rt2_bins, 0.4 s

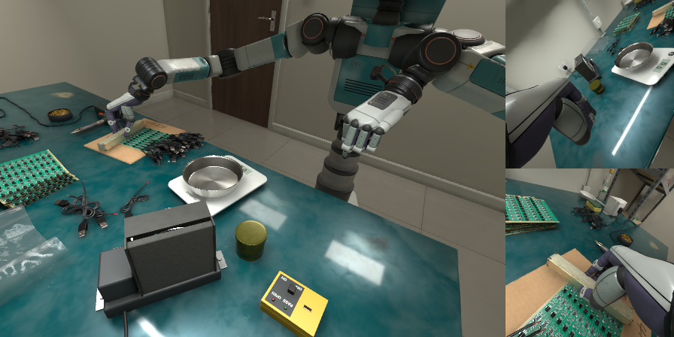R 570 -613 27, 22 11 -97, 45 -89 0, 18, tips 17 31 122, 21 65 123, 3 62 123, -12 60 120, -28 59 108. L 478 73 173, 9 -4 -99, -90 43 -10, 0, tips 22 -45 80, 18 -49 119, 6 -37 87, -9 -31 78, -19 -32 71. Camera 957 131 428, -70 -42 -57, -55 83 7

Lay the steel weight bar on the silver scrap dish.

0 128 129 161 128 128 128 247 128 128 128 128 128 128 128 128 128 128 128 128 128 128 128 128 128 128 128 128 128 255 128 128 128 128 128 128 128 128 128 128 128 128 128 128 128
